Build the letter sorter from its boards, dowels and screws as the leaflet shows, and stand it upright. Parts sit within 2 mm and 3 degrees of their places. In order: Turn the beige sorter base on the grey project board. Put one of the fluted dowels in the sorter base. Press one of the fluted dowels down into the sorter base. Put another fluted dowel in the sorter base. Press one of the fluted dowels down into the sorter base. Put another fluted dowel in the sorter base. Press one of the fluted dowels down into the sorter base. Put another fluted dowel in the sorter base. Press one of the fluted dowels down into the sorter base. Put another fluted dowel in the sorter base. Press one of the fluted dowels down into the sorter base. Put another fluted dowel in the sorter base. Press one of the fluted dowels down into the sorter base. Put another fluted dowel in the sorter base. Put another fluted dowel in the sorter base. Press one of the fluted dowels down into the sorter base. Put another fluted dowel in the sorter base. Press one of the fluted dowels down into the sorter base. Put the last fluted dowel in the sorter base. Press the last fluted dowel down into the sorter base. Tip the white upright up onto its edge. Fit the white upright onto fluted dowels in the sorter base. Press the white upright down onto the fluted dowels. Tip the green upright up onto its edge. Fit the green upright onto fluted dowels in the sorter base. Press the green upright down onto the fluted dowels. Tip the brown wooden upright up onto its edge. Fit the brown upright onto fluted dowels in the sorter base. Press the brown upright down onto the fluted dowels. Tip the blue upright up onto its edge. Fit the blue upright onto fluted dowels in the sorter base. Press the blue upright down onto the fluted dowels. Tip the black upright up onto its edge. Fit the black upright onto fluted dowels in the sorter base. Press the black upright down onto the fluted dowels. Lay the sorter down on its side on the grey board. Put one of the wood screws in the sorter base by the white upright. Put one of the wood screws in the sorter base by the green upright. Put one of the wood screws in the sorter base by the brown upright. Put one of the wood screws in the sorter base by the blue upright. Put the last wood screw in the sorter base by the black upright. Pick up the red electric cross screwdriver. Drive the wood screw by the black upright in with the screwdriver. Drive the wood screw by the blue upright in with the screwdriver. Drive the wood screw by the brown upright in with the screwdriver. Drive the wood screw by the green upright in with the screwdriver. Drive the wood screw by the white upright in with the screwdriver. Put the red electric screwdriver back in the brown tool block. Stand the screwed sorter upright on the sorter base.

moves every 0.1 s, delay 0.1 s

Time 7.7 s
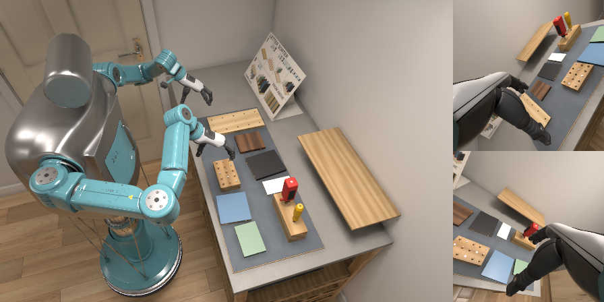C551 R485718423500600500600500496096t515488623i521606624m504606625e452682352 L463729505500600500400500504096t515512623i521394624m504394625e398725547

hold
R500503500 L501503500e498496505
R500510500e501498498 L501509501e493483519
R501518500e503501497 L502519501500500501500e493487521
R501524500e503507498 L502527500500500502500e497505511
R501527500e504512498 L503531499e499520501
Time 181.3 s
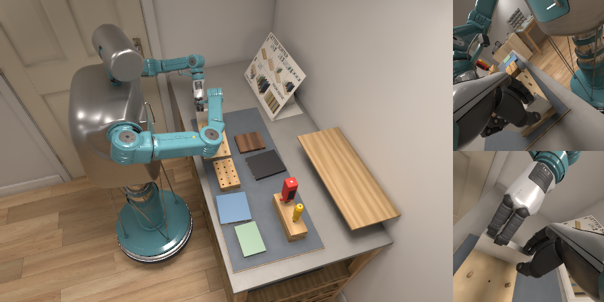C551 R482776544500600505508495600029t515524625i521567625m504569625e480726446 L461776549502600497481504598029t515476625i521433624m504430625e395750594

hold
Rm500505503 Li501485503
Ri501510502 Li501484503
Ri501511502 Lm499498502
hold
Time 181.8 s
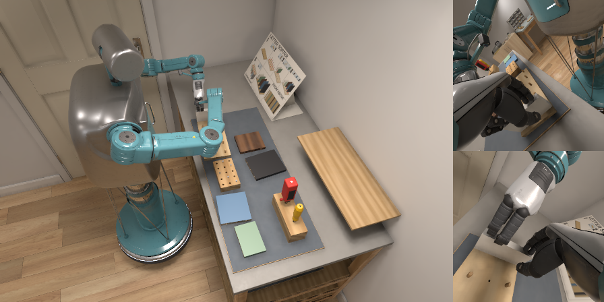C551 R482776544500600505508495600029t515524625i521568625m504570625e480726446 L461776549502600497481504598029t515476625i521433624m504430625e395750594

R501519498 L500518503i501483504
R501512498i501512502 L500511503
R501505499 L501505502i501482503m500499502
R501498500 L501499500
R501489501m500502502e502488504 L500489498i500486500m501502499
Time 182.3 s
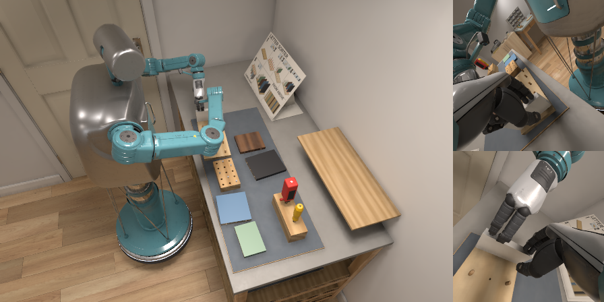C551 R482776543500600502508498600033t515524625i522573627m504571626e480725446 L461776550500600498481502598034t515476625i521426628m504428627e395750594

R500478501i500497499m500502501 L500478497i500490499
R499478500i499492498m500497498 L500479499i500509498
R499489500i499492499m500496498 L500489500i500513498m500501499
Rm500497498 Li500511499
R501501500i500498500 Li500506499
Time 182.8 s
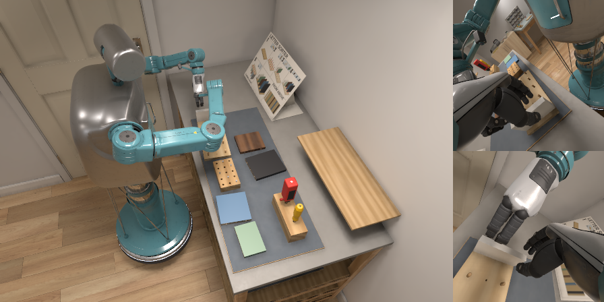C551 R482768543500600500508500600031t515524625i521571626m504570626e481720447 L461768550500600500481500598032t515476625i522427626m504431625e398748595

hold
hold
hold
L501502500
R500502499
hold
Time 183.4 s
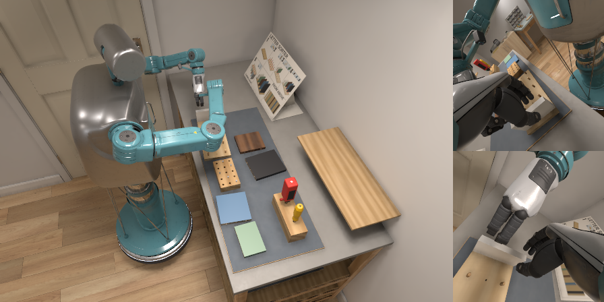C551 R482768543500600500508500600030t515524625i521570626m504569625e481720447 L461768550500600500481500598030t515476625i522431625m504431625e399747595

L500501500
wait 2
B499497500
B497488500
B493476501
B489464502
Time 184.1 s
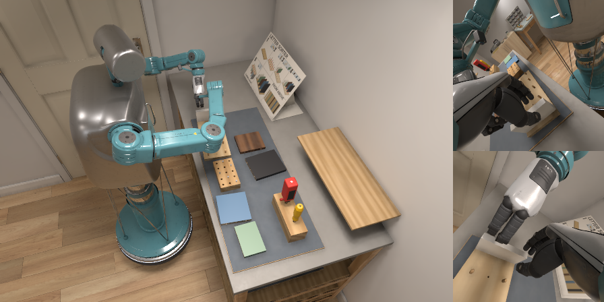C551 R482769540500600500508500600030t515524625i521570626m504570625e481720445 L461769547500600500481500598030t515476625i522431625m504431625e398748593

R500500498 B487455502
B485448502
B483443502
B482440502
B483441502
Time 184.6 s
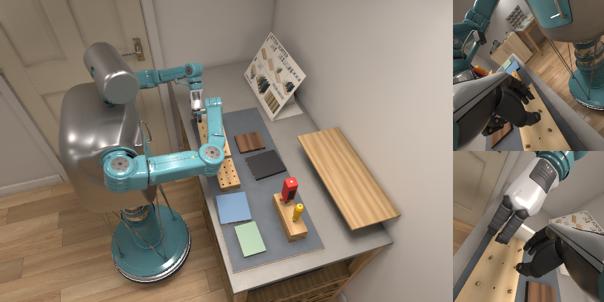C551 R481769512500600500507500600030t515524625i521570626m504570625e481720419 L459768518500600500480500598030t515476625i522431625m504431625e397748567

B484445502
B486451502
B488459501
B491469501
B494481501
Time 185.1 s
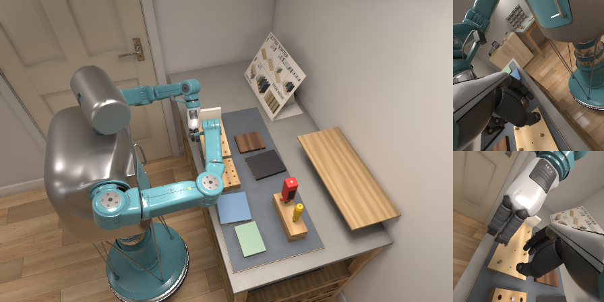C551 R480768483500600500507500600030t515524625i521570626m504570625e480720389 L458768490500600500479500598030t515476625i522431625m504431625e395748536

B498493500
hold
hold
hold
hold
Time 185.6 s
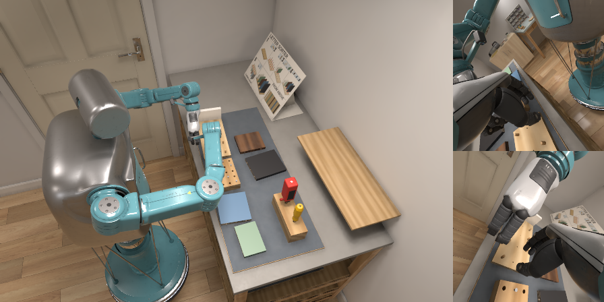C551 R480769481500600500507500600030t515524625i521570626m504570625e480720384 L458769487500600500479500598030t515476625i522431625m504431625e395748531

hold
hold
Li500499500
Lt515493500i500489501m500495502
Lt539476492i502464497m500476504
Lt549456477i503446486m500443496
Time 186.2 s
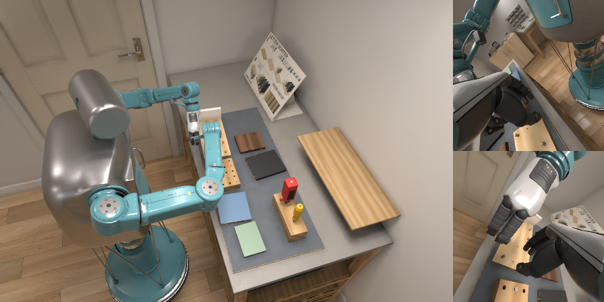C551 R480769480500600500507500600030t515524625i521570626m504570625e480720384 L458768487500600500479500598031t519475625i522428626m504430626e395748531

Lt535443462i504443473m500430480
Lt502441456i503465479m500451479
Lt491463470i502486489
Lt488484489i501495494m500490491
Lt493498501i501500500m500503502
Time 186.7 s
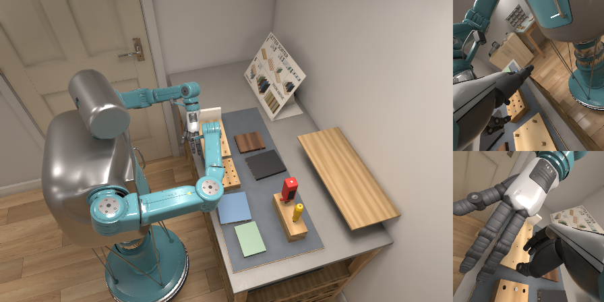C551 R480769480500600500507500600030t515524625i521570626m504570625e480720384 L458768487500600500479500598029t564401576i526361602m504354610e395748531

Lt494507510i502509508m500550520
Lt489514516i502523518m501598499
Lt481519516i502521515m501593456
Lt479516510i500520511m501552442
Lt486509503i500510505
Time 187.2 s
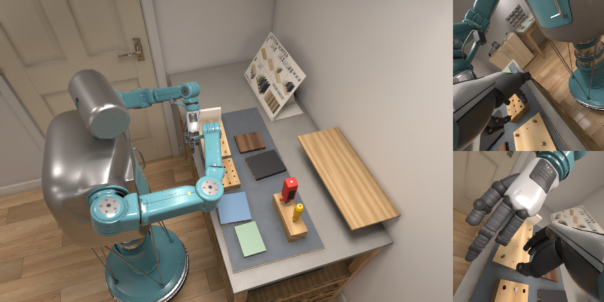C551 R480769480500600500507500600030t515524625i521570626m504570625e480720384 L458768487500600500479500598000t547411591i529379616m505448605e395748531

Lt493502499i500506503
Lt499503501m500500493
Lt500503501
Rt515507500i501510501m500505502 Li500501500
Rt540525492i502535497m500523504
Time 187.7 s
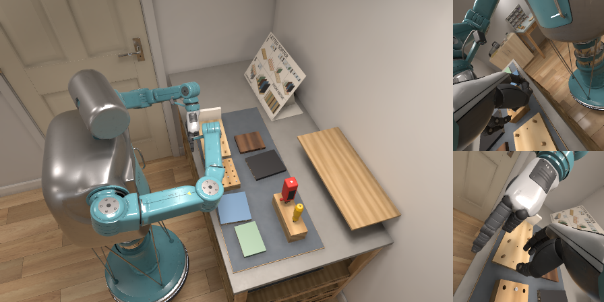C551 R480769480500600500507500600030t515524625i521570626m504570625e480720384 L458768487500600500479500598000t533421594i529390621m505460565e395748531

Rt549544477i504560482m500557496
Rt534557461i504557474m500570480
Rt501558456i503534477m500549479
Rt490536471i502515486m500522485
Rt492513490i500500499m500508492
